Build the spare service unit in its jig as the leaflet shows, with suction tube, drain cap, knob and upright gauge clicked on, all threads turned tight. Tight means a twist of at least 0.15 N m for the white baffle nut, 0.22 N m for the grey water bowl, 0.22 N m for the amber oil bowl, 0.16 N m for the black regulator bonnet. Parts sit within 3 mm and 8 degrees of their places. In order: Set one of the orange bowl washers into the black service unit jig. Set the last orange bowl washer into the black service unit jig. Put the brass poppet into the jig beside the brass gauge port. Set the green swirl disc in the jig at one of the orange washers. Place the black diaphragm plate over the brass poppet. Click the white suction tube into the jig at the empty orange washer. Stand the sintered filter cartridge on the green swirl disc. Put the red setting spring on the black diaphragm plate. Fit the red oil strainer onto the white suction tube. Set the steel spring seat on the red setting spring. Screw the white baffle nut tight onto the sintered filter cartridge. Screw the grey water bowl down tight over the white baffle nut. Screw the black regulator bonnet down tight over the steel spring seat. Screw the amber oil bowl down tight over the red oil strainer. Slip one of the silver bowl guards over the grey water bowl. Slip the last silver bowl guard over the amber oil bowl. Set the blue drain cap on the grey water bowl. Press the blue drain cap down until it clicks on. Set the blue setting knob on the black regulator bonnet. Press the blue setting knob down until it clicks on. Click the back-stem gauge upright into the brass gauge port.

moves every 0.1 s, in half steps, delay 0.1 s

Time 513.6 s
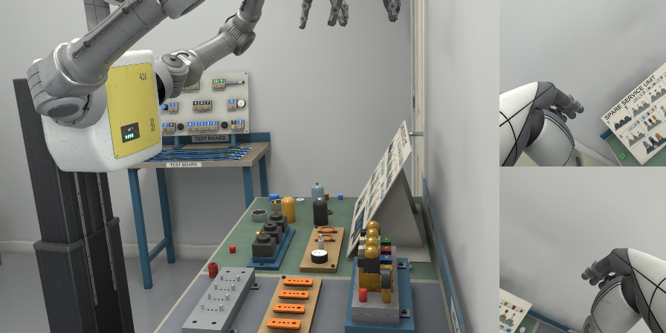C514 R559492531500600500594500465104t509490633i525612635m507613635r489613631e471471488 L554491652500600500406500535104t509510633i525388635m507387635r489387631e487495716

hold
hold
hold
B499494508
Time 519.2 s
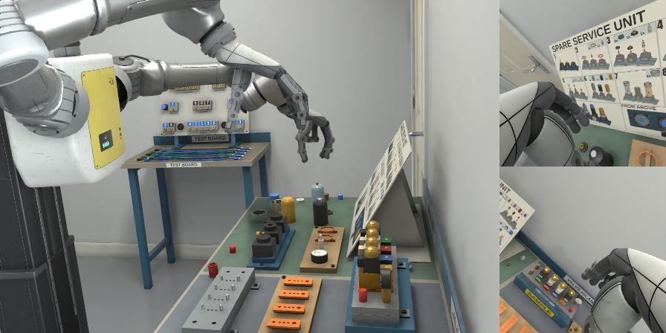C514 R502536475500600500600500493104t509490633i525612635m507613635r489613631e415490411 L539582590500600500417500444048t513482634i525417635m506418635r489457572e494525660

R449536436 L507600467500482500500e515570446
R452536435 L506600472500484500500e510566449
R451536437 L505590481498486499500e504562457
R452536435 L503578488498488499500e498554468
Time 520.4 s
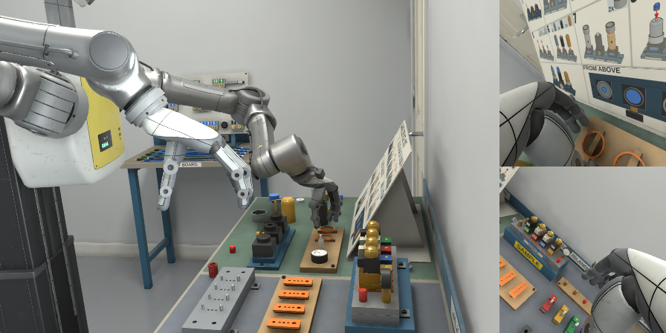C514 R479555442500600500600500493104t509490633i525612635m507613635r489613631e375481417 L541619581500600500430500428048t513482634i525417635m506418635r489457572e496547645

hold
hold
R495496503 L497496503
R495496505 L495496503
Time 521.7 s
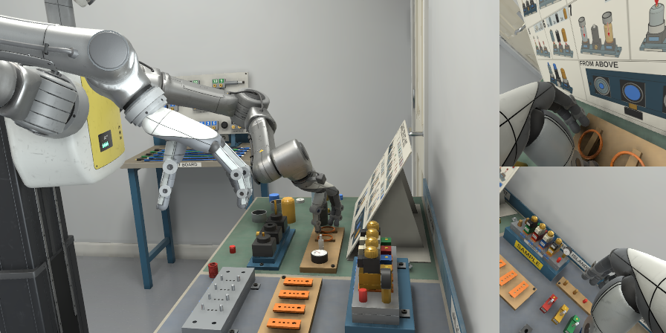C514 R478555442500600500600500493104t509490633i525612635m507613635r489613631e374480417 L542623582500600500430500428048t513482634i525417635m506418635r489457572e495550645

hold
hold
Lm501499500
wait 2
Lt501497500i500503500m500503500
Lt501495500i500504500m500505500
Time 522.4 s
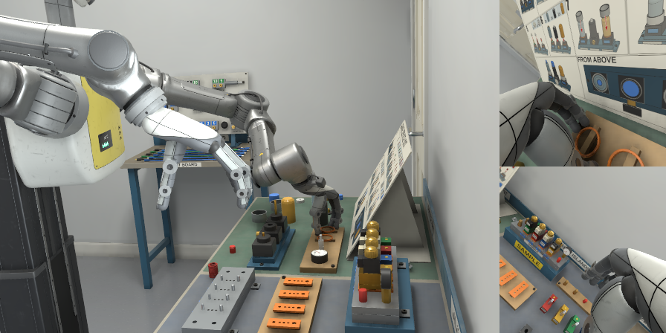C514 R478555442500600500600500493104t509490633i525612635m507613635r489613631e374480417 L542624582500600500430500428047t513481634i525418635m507418635r489457572e495550645

Li500504500
Lt501496500i500504500m500504500
Lt501496500i500504500m500504500
Li500504500m500504500
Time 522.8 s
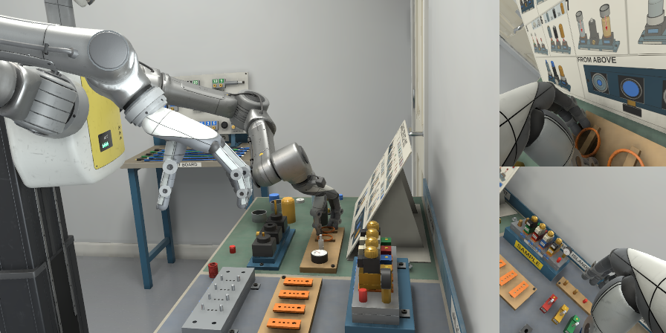C514 R478555442500600500600500493104t509490633i525612635m507613635r489613631e374480417 L542624582500600500430500428037t514477634i525423635m507424635r489457572e495550645

Lt501496500i500504500m500504500
Lt500499500i500499500m499500500
Lt500494499i500501500m500501499r500499499
Lt501490498i499503499m500503499r501500497
Lt501488498i499505499m500505499
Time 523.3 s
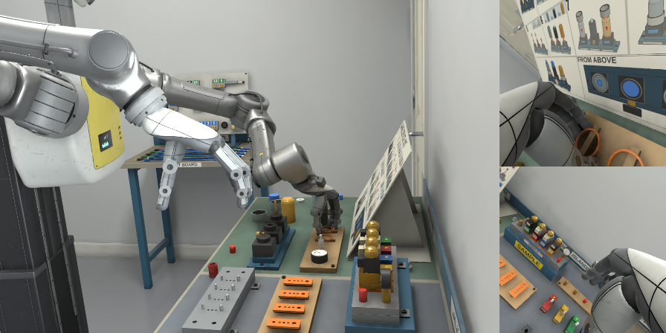C514 R478555442500600500600500493104t509490633i525612635m507613635r489613631e374480417 L542624582500600500430500428035t514476634i526423635m507425635r489456571e495550645

Lt500490498r500500497
L498488501t500490498i500506499m500506498r500500497
L495468503t500490498r500500497e508476500
L484444504500506500500t500490498m500506498r500500497e506466516
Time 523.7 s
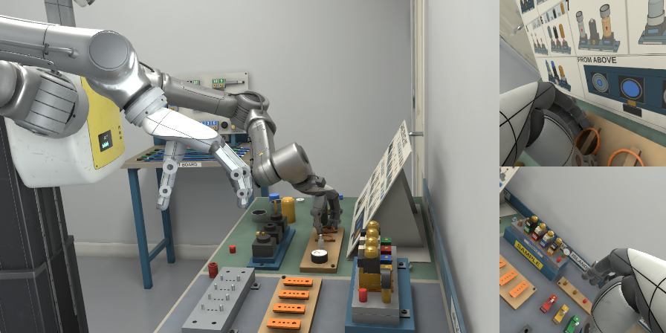C514 R479555442500600500600500493104t509490633i525612635m507613635r489613631e374480417 L541621582500600500430500428034t514475634i526424635m507426635r489457567e495548645

L462426508500516500500t500490498r500500497e502460532
L439422512500522500500t500489498r500499497e496458545
L421428515500524500500t500489498r500499497e490462549
R497496503 L410438516500526500500t500489498e488464551
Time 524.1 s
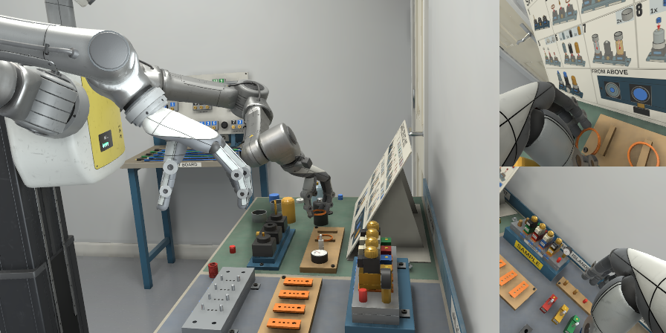C514 R478555442500600500600500493104t509490633i525612635m507613635r489613631e374480417 L532608584501600500422500437034t514475634i526424635m507426635r489456563e494540655

L404448517501526502500t500489498r500499498
L410464518501524502500t500489498
L423484516501520502500t500489498r500498499
L445516512501514502500t500489498
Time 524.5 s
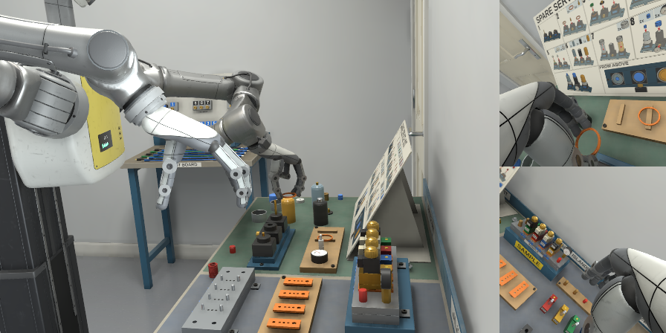C514 R478555442500600500600500493104t509490633i525612635m507613635r489613631e374481417 L514598587501600500412501452034t514475634i526424635m507426635r489455561e491536663

L471546506t500489498
L489558501499502502500t500489498e494530498
L496552501t500489498
L498534501t500489498
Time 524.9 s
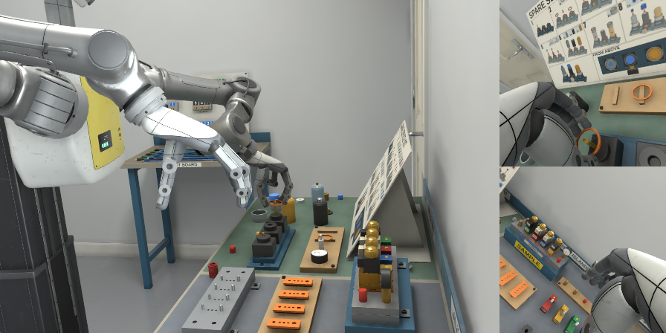C514 R478555442500600500600500493104t509490633i525612635m507613635r489613631e374481417 L509607588500600500410500456034t514475634i526424635m507426635r489453560e489542663

L497516503t500489498
Lt500489498i499506499
Lt500489498
Lt500489498
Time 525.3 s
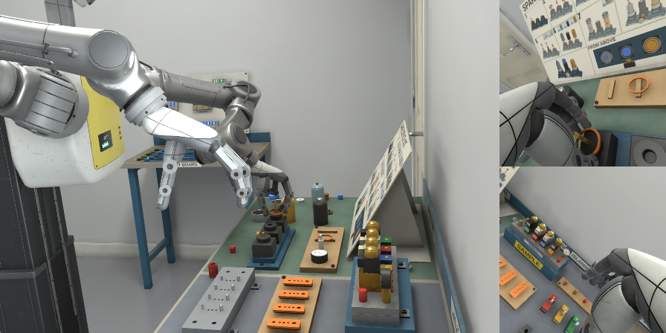C514 R478555442500600500600500493104t509490633i525612635m507613635r489613631e374480417 L508611588500600500410500456034t514475634i526425635m507426635r489453560e489544663

Lt500489498
Lt500489498
L499500502t500489498i499505499
Lt500489498
Lt500489498
Lt500489498
Lt500489498
Lt500489498
L499500502502500499500t500489498
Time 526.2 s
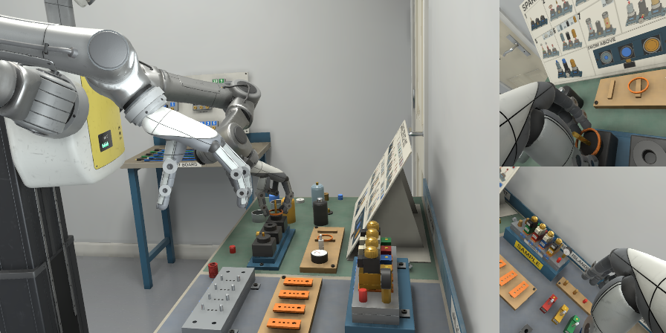C514 R478555442500600500600500493104t509490633i525612635m507613635r489613631e374481417 L509611588500600500410500456034t514475634i526425635m507426635r489453560e489544663

L499502504503500497500t500489498
L497504503503500497500t500489498
L497506503t500489498
L499506504t500489498
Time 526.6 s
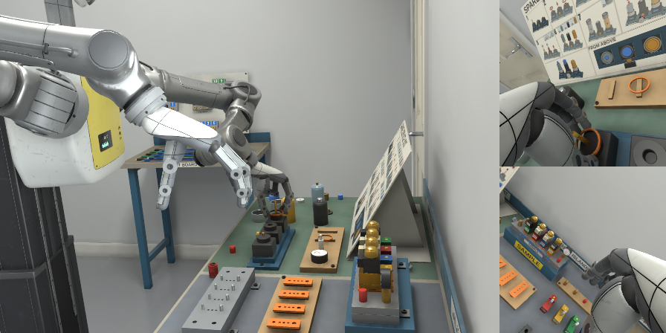C514 R478555442500600500600500493104t509490633i525612635m507613635r489613631e374481417 L509612588501600502410502456034t514475634i526425635m507426635r489453560e489545662

L499508504t500489498
L498508501t500489498
L498508501t500489498m500505499
Lt500489498
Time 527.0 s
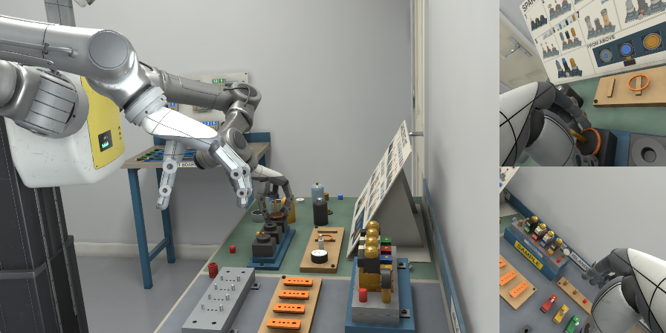C514 R478555442500600500600500493104t509490633i525612635m507613635r489613631e374480417 L509613588502600502410502456034t514475634i526425635m507426635r489453560e489546662

Lt500489498
Lt500489498
Lt500489498
Lt500489498
L498494501t500489498
L498484501t500489498
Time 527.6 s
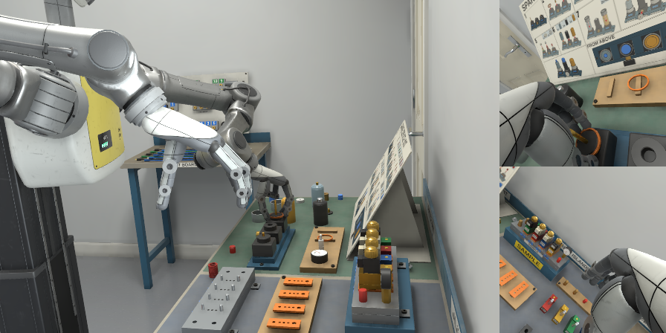C514 R478555442500600500600500493104t509490633i525612635m507613635r489613631e374481417 L509613588501600502410502456034t514475634i526425635m507426635r489453560e489546662

L498476501t500489498
L497476503t500489498e506480502
L497484503t500489498
Lt500489498
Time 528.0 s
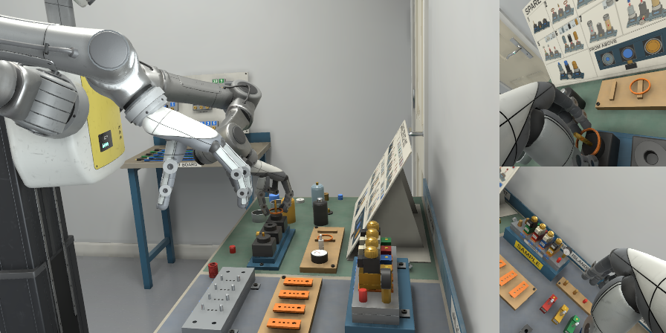C514 R478555442500600500600500493104t509490633i525612635m507613635r489613631e374481417 L509609588502600502410502456034t514475634i526425635m507426635r489453560e490543663

Lt500489498
Lt500489498
L499500502t500489498
L499510502501500498500t500489498
L499518502503500497500t500489498
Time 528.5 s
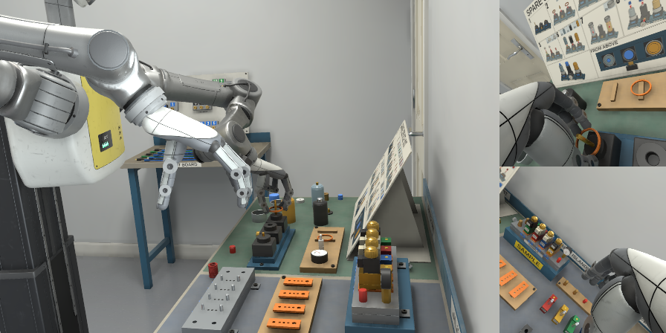C514 R478555442500600500600500493104t509490633i525612635m507613635r489613631e374481417 L509609588502600502410503456034t514475634i526425635m507426635r489453560e490543662

L499516504503500497500t500489498
L499510504t500489498
L499508502t500489498
L498508501t500489498
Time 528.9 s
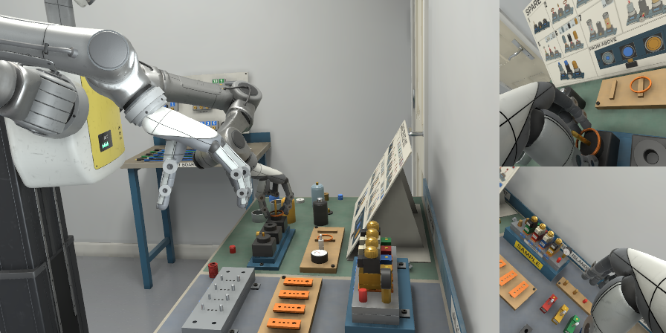C514 R478555442500600500600500493104t509490633i525612635m507613635r489613631e374481417 L509613588503600504410505456034t514475634i526425635m507426635r489453560e489545662

L498508501t500489498
L499508504t501489498i499504500m500505499
Lt501490498
Lt501490498i500505499
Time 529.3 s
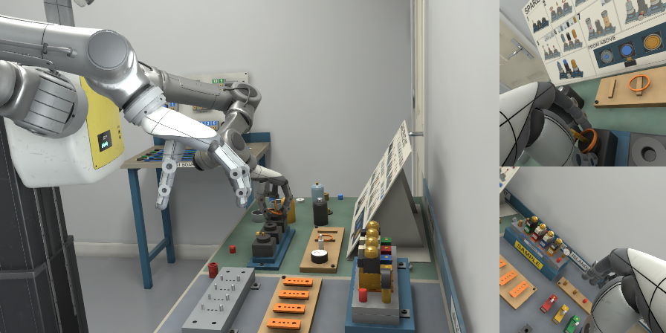C514 R478555442500600500600500493104t509490633i525612635m507613635r489613631e374481417 L509613588503600504410504456028t515472634i525427635m507429635r489453560e489546662

Lt501489498
Lt501489498
Lt501489498
L499498502t501489498
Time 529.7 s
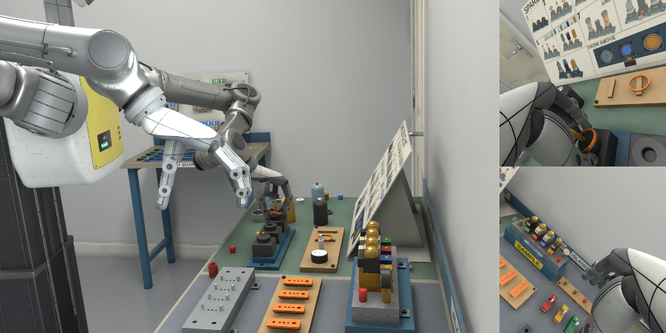C514 R478555442500600500600500493104t509490633i525612635m507613635r489613631e374481417 L509613588503600503410504456027t515472634i526428635m507430635r489453560e489546662

L499488502t501489498
L499478502t501489498
L499474504t501488497
L499484504t500494499
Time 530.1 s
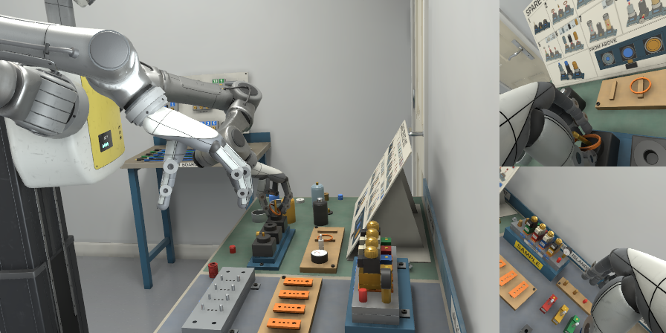C514 R479555442500600500600500493104t509490633i525612635m507613635r489613631e374481417 L509610588503600504410504456015t516463632i525432634m507433634r489453560e490544662

Lt499498500i500501500m500502500
Lt499507502i500497501m500498501r500503511
Lt499503502i500500501m500502501
L498498501t500500501i500501501m500503501
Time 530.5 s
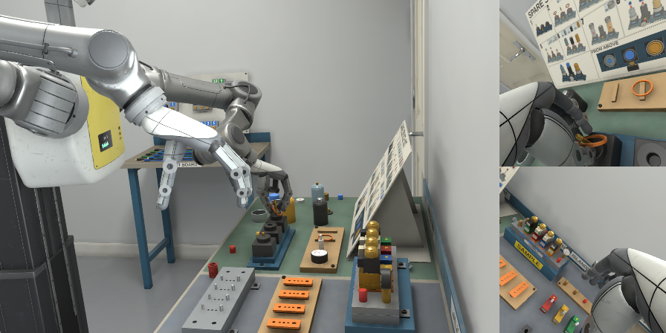C514 R478555442500600500600500493104t509490633i525612635m507613635r489613631e374481417 L509610588503600504410505456019t516466634i525431635m507433635r490457569e490544662

Lt500497501i500503501
Lt501496500i500504500m500504500
Lt499504500i500499500m500495500
L498500501t499508500i500494500m500491500
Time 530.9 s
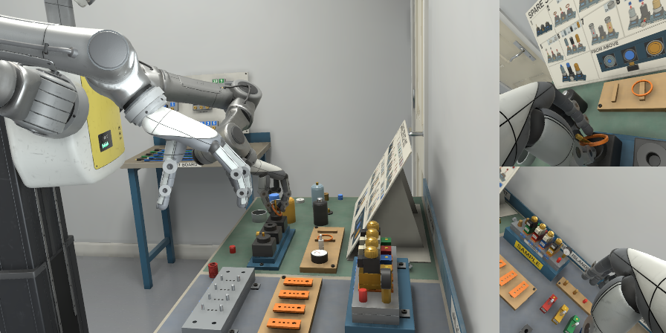C514 R478555442500600500600500493104t509490633i525612635m507613635r489613631e374481417 L509609588503600504410505456012t516463634i525434635m507436635r489456571e490544662

L496500501t498511500i500490500m500488500
L494502500t498511500i500489500m500488500
Lt498511500i500489500m500489500
L496502501t498511500i500489500m500489500
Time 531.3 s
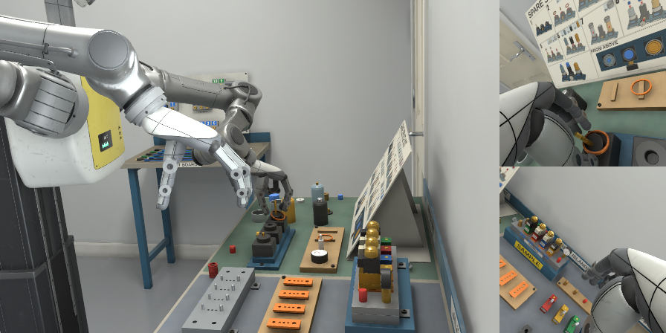C514 R478555442500600500600500493104t509490633i525612635m507613635r489613631e374481417 L508610588503600504410505456044t514479634i525419635m507419635r489456571e490545662

L494500500t498511500i500489500m500489500
L494500500t499508500i500492500
L494502500e503496497
hold
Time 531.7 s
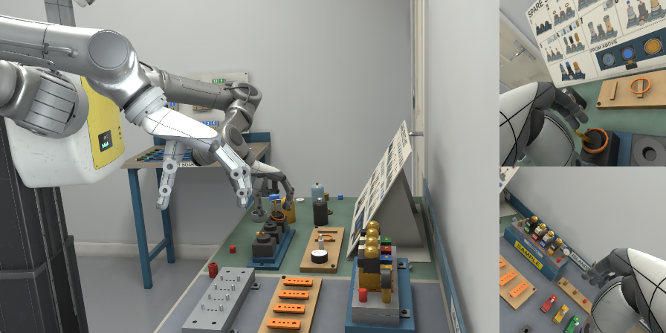C514 R478555442500600500600500493104t509490633i525612635m507613635r489613631e374480417 L507611588503600504410505456062t512488634i525410635m507410635r489456571e490545661

L496500499
L496500499
L496500501
hold
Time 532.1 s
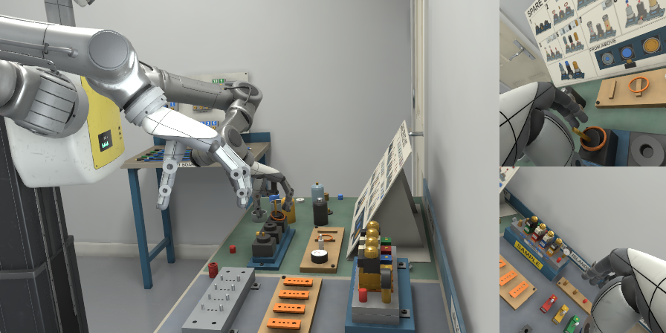C514 R478555442500600500600500493104t509490633i525612635m507613635r489613631e374480417 L507611588503600504410505456063t512489634i525409635m507410635r489456571e490545661

hold
L499498502500498500500t500498500
L502500499507492506500t501494500i500504500m500504500e517484476
L507502496515484514500i500505500m500505500e532466453
L512502493518478517500t501496500i500505500m500505500e536460439
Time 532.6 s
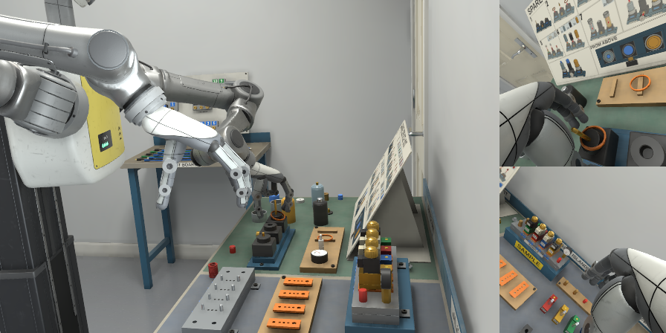C514 R478555442500600500600500493104t509490633i525612635m507613635r489613631e374481417 L508611587498600509413503451055t513484634i525413636m507413635r489456571e493542656

L512500493520478518500t500499500i500501500m500501500e533462434
L510500494520478516500t500494499i500503500m500502500r500500499e530462438
L509500496518478516500t500500499i500501500m499500500r499500500e525464439
L509500498518478517500t500496500i500503500m500503500r500500499e522460442
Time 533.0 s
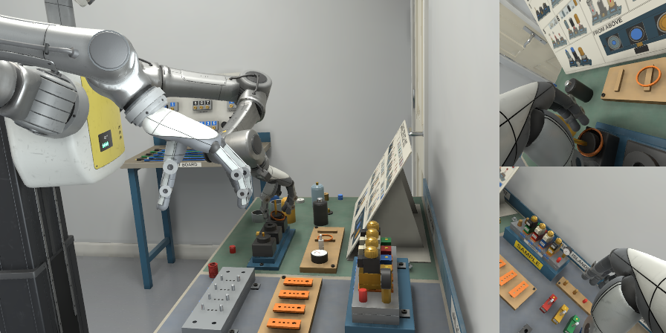C514 R478555442500600500600500493104t509490633i525612635m507613635r489613631e374480417 L510612586483596521422500437048t514480634i525416636m507416635r489456571e499534643

L507502498516480517500t500502500i500501500m500501500r500500501e519464441
L502506499512488510500e512474456
L499508502
L496506505e502496494
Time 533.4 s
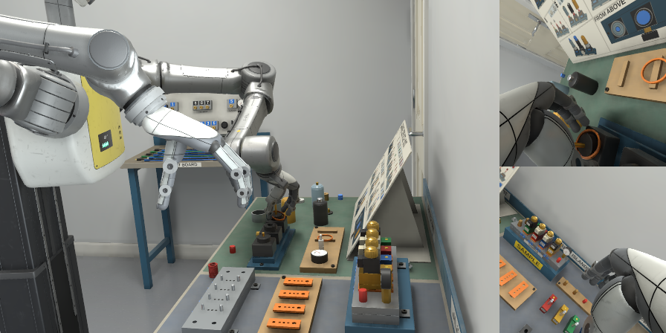C514 R479555442500600500600500493104t509490633i525612635m507613635r489613631e374480417 L510613586474592528428500430049t513482634i525417636m507417635r489456572e502529635

Le501496496
hold
hold
Lt500499500i500502500m500501500
Lt501496500i500505500m500505500
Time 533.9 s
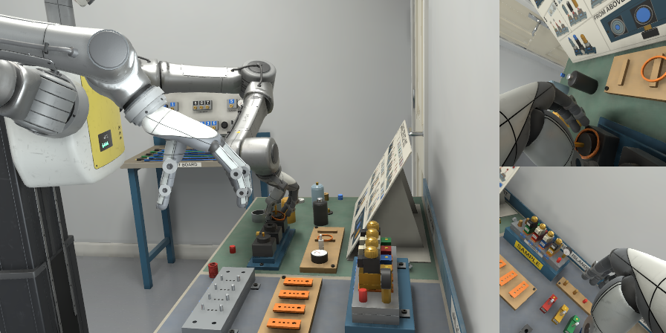C514 R478555442500600500600500493104t509490633i525612635m507613635r489613631e374480417 L510613586474593527428500430049t513482634i525417636m507417635r489456572e502528634

Li500505500
Lt501496500i500506499m500505500
Lt501497500i500506499m500504500
Lt500497500i500505500m500504500
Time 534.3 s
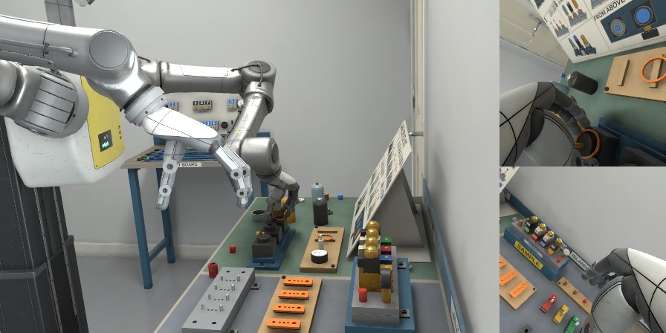C514 R478555442500600500600500493104t509490633i525612635m507613635r489613631e374480417 L511613586474593527428501430038t514477634i526422635m507424635r489456572e502528634

Lt500497500i500504500m500504500
Lt500501500i500505500m500499500
Li500506500m500499500
hold
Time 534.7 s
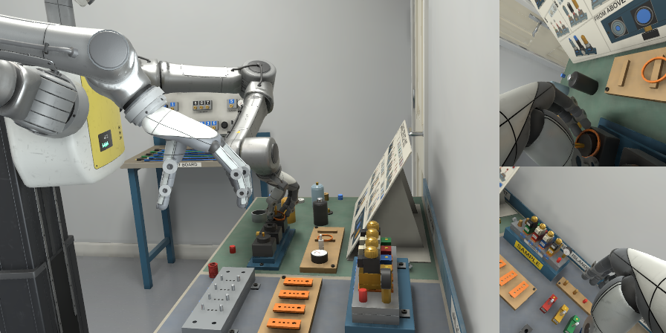C514 R478555442500600500600500493104t509490633i525612635m507613635r489613631e374480417 L511613586474593528428501430038t514477634i526423636m507423635r489456572e502528634

Li500507499
Li500508499
hold
Li499508499
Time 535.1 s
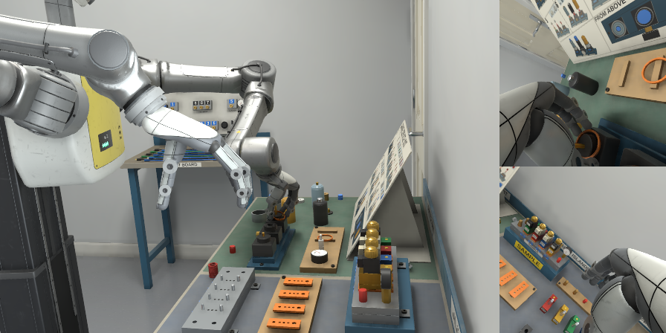C514 R478555442500600500600500493104t509490633i525612635m507613635r489613631e374480417 L511613586475593528428501430038t514478634i527425636m507423635r489456572e502528634

Li499503499
Lt500495499i499505498m500503499r500500499
Lt501490499i499507498m500505499r500500497
Lt501488498i498509498m500505498
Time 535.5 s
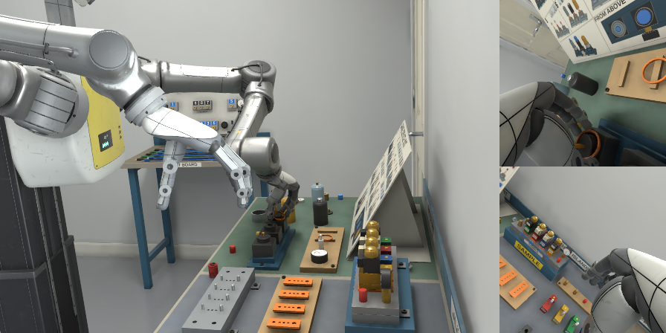C514 R478555442500600500600500493104t509490633i525612635m507613635r489613631e374480417 L511613586475593528428501430035t514476634i526425635m507425635r489456571e502528634

L495502503498500499500t500490499r500500497
L495498505488500490500t500491498i498510498m500505498r500500497e500480516
L492494508478500481500t500491498i499509498m500505499r500500497e498464531
L490490512475498478500t500490498m500504499r500500497e493478540
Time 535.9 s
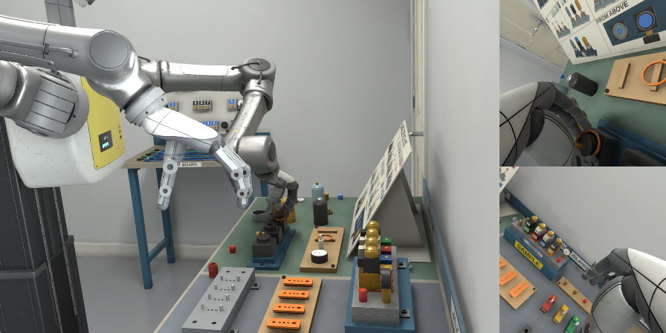C514 R478555442500600500600500493104t509490633i525612635m507613635r489613631e374481417 L510612586483597518428501430034t514476634i526427635m507426634r489456566e502524637

L490490514475498477500t500489498r500499497e489494547
L487494515475500477500t501489498r500499497
L489494511475500478500t499498500i500503500m500501500r500499497
L492496508483500487500t499501501i500501501m500501501r500499498
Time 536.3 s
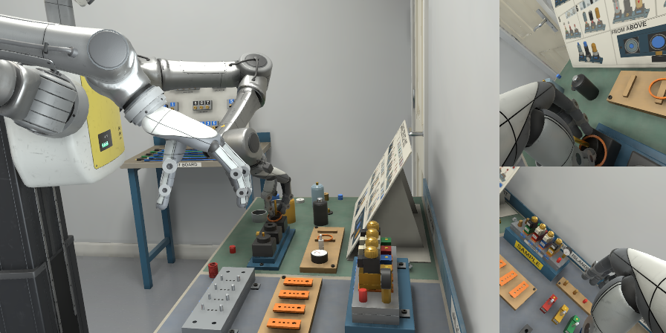C514 R478555442500600500600500493104t509490633i525612635m507613635r489613631e374480417 L509611588499600501429500430019t516467632i525434634m507430634r489455562e499524648

Lt499500500i500502500r500499500
L499498502501500498500t499498500m500502500r500499500
Lt499500500i500501500m499500500r500500501
Lt499501500m500499500
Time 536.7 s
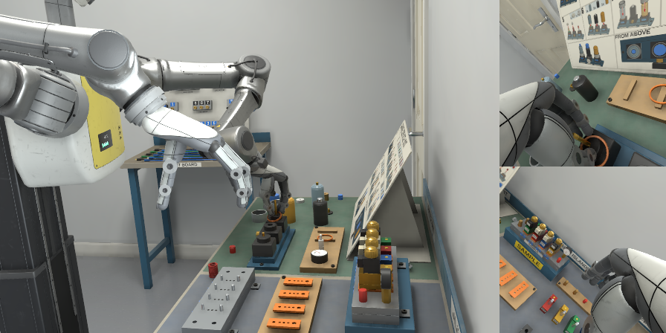C514 R478555442500600500600500493104t509490633i525612635m507613635r489613631e374480417 L509611588500600500428500430017t516466633i525435634m507431634r489454562e499525649

Lt499498500i500503500m500502500r500501501
Lt500496500m500503500
Lt500498500
Lt499500500
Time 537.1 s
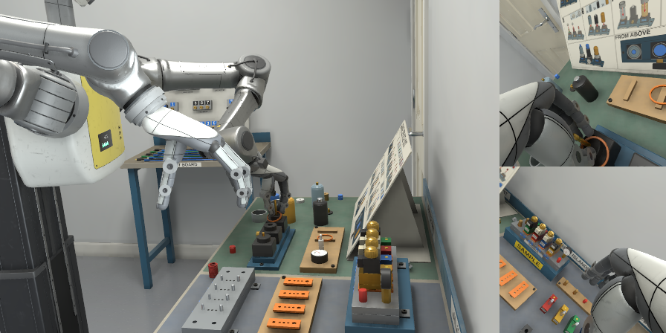C514 R478555442500600500600500493104t509490633i525612635m507613635r489613631e374480417 L509611588500600500428500430015t516465633i526436635m506433634r489455563e499524649

Lt499500500
Lt499501500i500501500m500499500r500500501
L498496501t498506501i500494501m500495501r500500503
L498496501500504500500t498513501i501485501m500487501r500501506
L496496499506518500500t497516501i500481501m500485501r500501506
L496496499511530499500i500486500m500489500r500501505
